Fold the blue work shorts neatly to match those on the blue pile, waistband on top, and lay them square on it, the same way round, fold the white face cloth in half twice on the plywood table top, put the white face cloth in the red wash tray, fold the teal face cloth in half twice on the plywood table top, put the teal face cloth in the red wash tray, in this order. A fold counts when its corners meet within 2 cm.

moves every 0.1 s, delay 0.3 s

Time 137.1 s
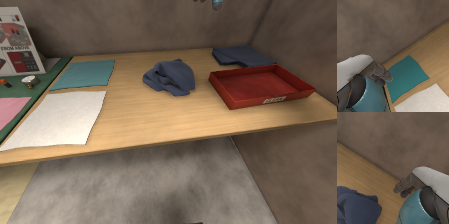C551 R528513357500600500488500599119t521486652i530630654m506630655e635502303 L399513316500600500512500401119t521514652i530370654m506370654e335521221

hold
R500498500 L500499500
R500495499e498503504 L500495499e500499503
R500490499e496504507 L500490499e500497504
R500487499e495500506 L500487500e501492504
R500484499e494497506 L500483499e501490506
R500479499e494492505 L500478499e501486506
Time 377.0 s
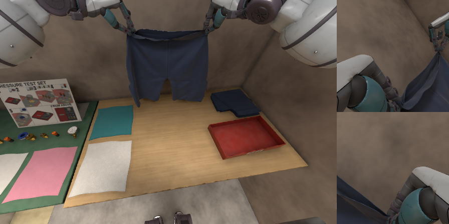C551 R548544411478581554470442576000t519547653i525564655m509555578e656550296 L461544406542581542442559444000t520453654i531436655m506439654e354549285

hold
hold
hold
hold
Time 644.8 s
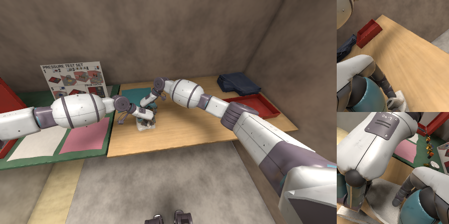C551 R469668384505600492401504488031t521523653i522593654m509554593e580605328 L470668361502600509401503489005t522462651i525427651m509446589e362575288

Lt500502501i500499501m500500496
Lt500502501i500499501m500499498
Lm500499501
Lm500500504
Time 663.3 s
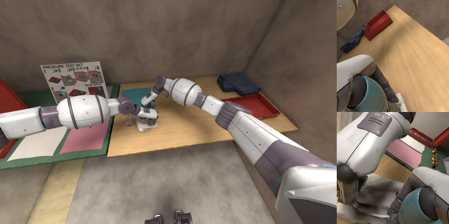C551 R468669388499600491404497473000t519547654i525565655m509556579e574605330 L476669363501600509404504474000t522456654i525435655m509444578e364576291

R501500500t503511496i502491497m500499503
R502500500t502497499i499506500m500498509
R502499500t502487500i498515500m500499508
R502499500t502486500i497520500m500499510
R502499501t501488500i498513499m499500507
R502500501t500495499i499504499m500500503
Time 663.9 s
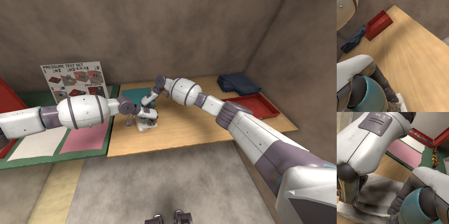C551 R469669388499600491404497473000t520546653i525568655m509554584e575605330 L476669363501600509404504474000t522456654i525435655m509444578e364576291

R502500500t500499500m500500502
R503500500i500499500m500500501
hold
R502499500
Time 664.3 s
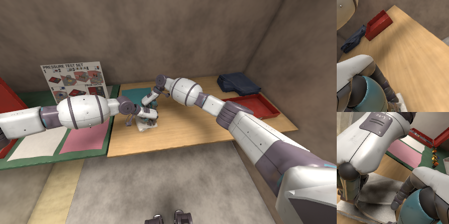C551 R470669388499600491404497473015t522533653i523583655m509554592e575605330 L476669363501600509404504474000t522456654i525435655m509444578e364576291

R502499500
R503499501
hold
hold
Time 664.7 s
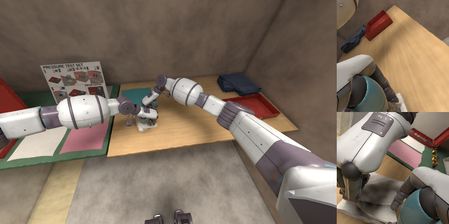C551 R471669388499600491404497473015t522533653i523583655m509554593e576605329 L476669363501600509404504474000t522456654i525435655m509444578e364576291

hold
R500496500
R500491500
R499489500500501501500
R497491499
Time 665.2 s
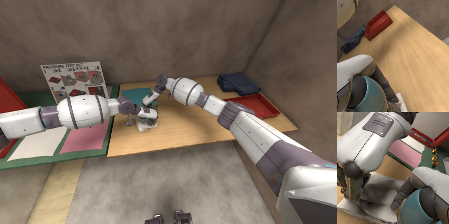C551 R471668388499600491404497473015t522533653i523583655m509554593e576605329 L476669363501600509404504474000t522456654i525435655m509444578e364576291

R494493497499500500500e499495503
R492493497 Le501496503
R494496498
hold
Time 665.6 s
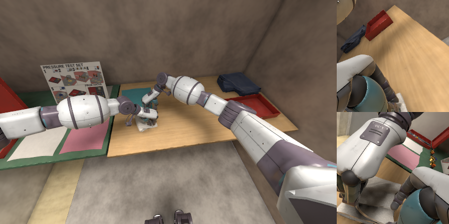C551 R471665388498600491404496474015t522533653i523583655m509554593e577604330 L476669363501600509404504474000t522456654i525435655m509444578e364576291

hold
hold
R497500500500499500500t500502500i500499500
R494500499500497500500t500503500
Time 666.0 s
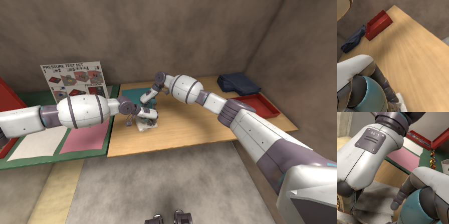C551 R468663387499600490404496473015t522533653i523583655m509554593e577602331 L476669363501600509404503474000t522456654i525435655m509444578e364575291

R490500497501496500500t500507499i501494499m500500498
R488501496501495499500t500501500i500501500m500501500
R486502495500494499500t500499500i500500501
R485503495500493499500m500500501
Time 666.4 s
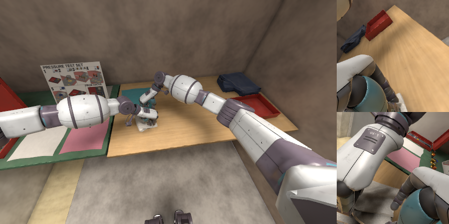C551 R467663387499600490404496472013t522535653i523582655m509554593e575602331 L476669363501600509404503474000t522456654i525435655m509444578e364575291

R485506494t500498500i500499500 L500501501
R487507494500498500500
R491507495
R493505496
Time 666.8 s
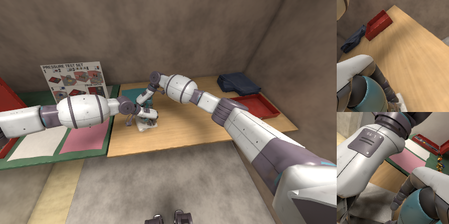C551 R462663385500600491407497463012t522536653i523581655m509555593e568602332 L476669363501600509404503474000t522456654i525435655m509444578e364575291

hold
R499501499
hold
hold
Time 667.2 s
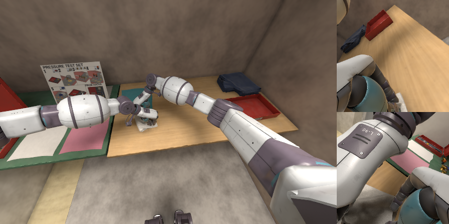C551 R457666383501600491408497462012t521535653i523580655m509554593e564603332 L476669363501600509404503474000t522456654i525435655m509444578e364575291

hold
R500501501
R500503501
R500504500
R500503500
R500503500
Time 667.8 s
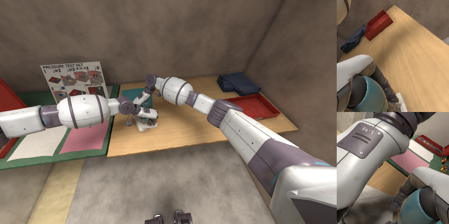C551 R457666383501600491408497462012t521535653i523580655m509554593e564603332 L476669363501600509404504474000t522456654i525435655m509444578e364575291

R500503500
R500503500
R499503500
R499503500
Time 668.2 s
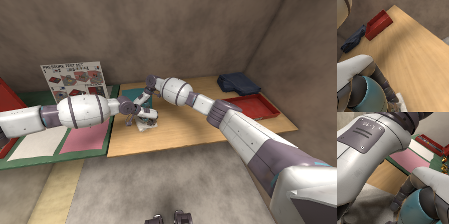C551 R457668383501600491408497462012t521535653i523580655m509554593e564604331 L476669363501600509404504474000t522456654i525435655m509444578e364575291

R500504500
R500503500
R500503500
hold
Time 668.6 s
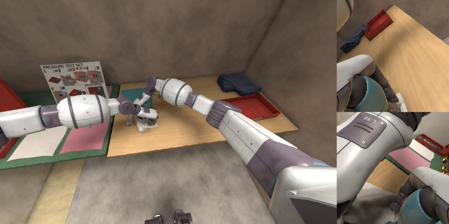C551 R457669383501600491408497462012t521535653i523580655m509554593e564604331 L476669363501600509404504474000t522456654i525435655m509444578e364575291

hold
hold
R500501500
hold
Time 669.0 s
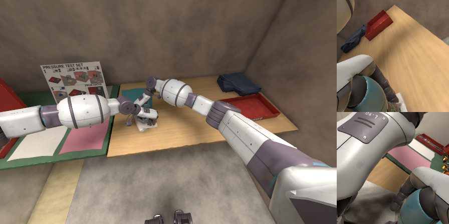C551 R457670383501600491408497462012t521535653i523580655m509554593e563605331 L476669363501600509404504474000t522456654i525435655m509444578e364575291

hold
hold
R500501500
hold
hold
Ri500501500
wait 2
Rt500503500i500497500
R500501500t500505500i500496500
Ri500496500
R500501500t500505500i501495500
Rt500504500i501495500
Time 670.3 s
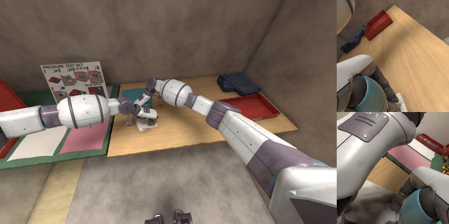C551 R457671383501600491408497462011t521536653i523580655m509554593e563605331 L476669363501600509404504474000t522456654i525435655m509444578e364575291

R500501500t500505500i501495500
Rt500505500i501495500
Rt500505500i501495500
R500501500t500506500i500494500
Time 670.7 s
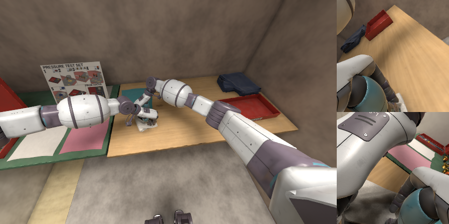C551 R457671383501600491408497462003t522541653i524575655m509554593e563605331 L476669363501600509404504474000t522456654i525435655m509444578e364575291

Rt500506500i500494500
Rt500507499i501493499
Rt500508499i501492498
Rt500508498
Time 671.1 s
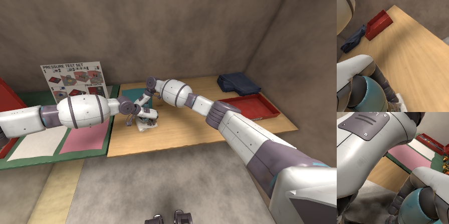C551 R457671383501600491408497462000t522545654i525570656m509554593e563605331 L476669363501600509404504474000t522456654i525435655m509444578e364575292

Rt501513496i502488496m500500497
Rt501518494i503483494m500499496
Rt501519494i503482494
Rm500500496
Rm500500496
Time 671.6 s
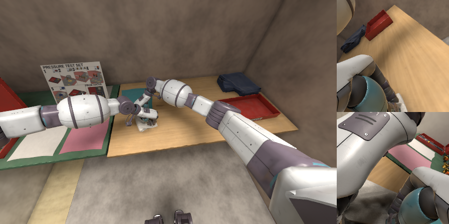C551 R457671383501600491408497462000t521547655i524568656m509554592e563605331 L476669363501600509404504474000t522456654i525435655m509444578e364575292

Rt502519494i503481494m500500496
R500502500m500500496
Rt502520493m500500496
R500501500t502521493i503482493m500500496
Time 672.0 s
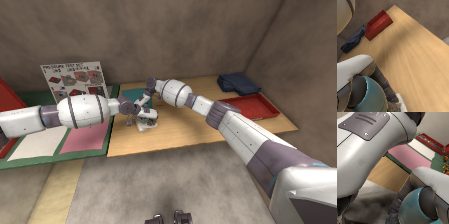C551 R457671383501600491408497462000t521548654i525567656m509554587e563605331 L476669363501600509404504474000t522456654i525435655m509444578e364575292

Rm500501497
Rm500501498
Rm500501498
Ri503483494m500501498
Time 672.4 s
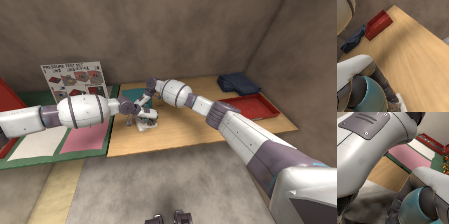C551 R457671383501600491408497462000t521547655i525565655m509554582e563605331 L476669363501600509404504474000t522456654i525435655m509444578e364575292

Rm500501499
hold
hold
hold
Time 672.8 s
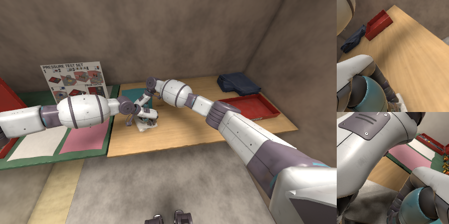C551 R457671382501600491408497462000t520551654i525563655m509555579e563605331 L476669363501600509404504474000t522456654i525435655m509444578e364575291

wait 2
R500499500
R500498500
R500497501500499499500
R501496501
R501495501
R503496501
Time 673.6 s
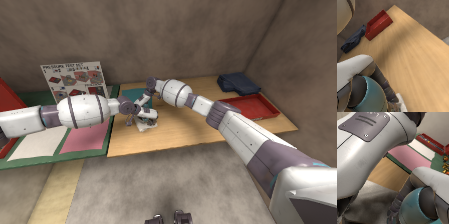C551 R457671382501600491408497462000t520550654i525563655m509556579e563605331 L476669363501600509404504474000t522456654i525435655m509444578e364575291

R504497502
R505498503
R505499502
R504499502
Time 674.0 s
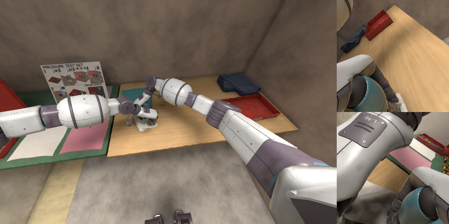C551 R458669383502600491408498461000t520550654i525563655m509556579e564604331 L476669363501600509404504474000t522456654i525435655m509444578e364575291

R502500501
hold
Rt502502499i500501500m500499505
Rm500499509
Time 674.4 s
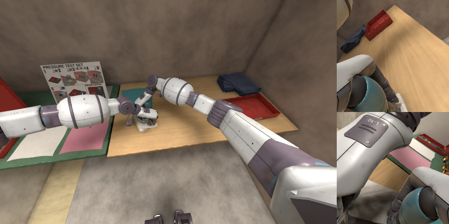C551 R459668384502600491408498461000t520550654i525563655m509556579e565604331 L476669363501600509404504474000t522456654i525435655m509444578e364575291

Rm500499510
Rt502503499i500502501m500500508
Rm500500505
Rt501503499
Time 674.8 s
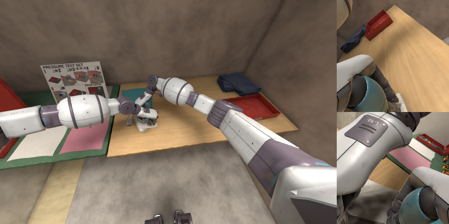C551 R460668384502600491408498461000t520548654i526563655m509555583e565604331 L476669363501600509404504474000t522456654i525435655m509444578e364575291

Rt501512497i501491497m500500499
Rt502517495i502485494m500500496
Rt503519495i503483494
Ri503483494m500500496
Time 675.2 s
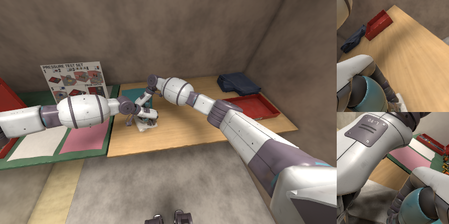C551 R460668384502600491408498461000t520549654i525566655m509554592e565604331 L476669363501600509404504474000t522456654i525435655m509444578e364575291

Rm500500496
Rt503517494m500500496
Rm500500496
Rm500500496
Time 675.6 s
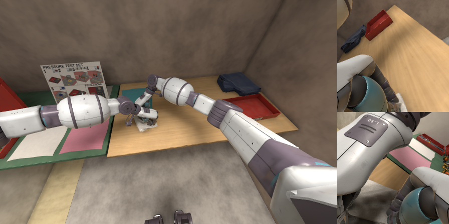C551 R460668384502600491408498461000t520552654i527564655m509555587e565604331 L476669363501600509404504474000t522456654i525435655m509444578e364575291

Rt501500499i498502500m500500501
Rt501499499m500500505
Rm500500508
Ri500503501m500500507
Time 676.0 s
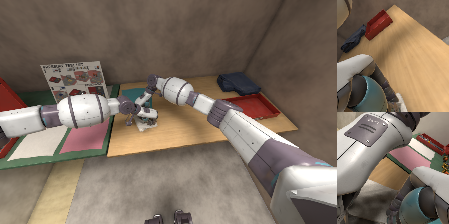C551 R460668384502600491408498461000t520551654i527564655m509555582e565604331 L476669363501600509404504474000t522456654i525435655m509444578e364575291

Rm500500505
hold
Rt502510498i501492497m500500499
Rt502515496i502486495m500500496
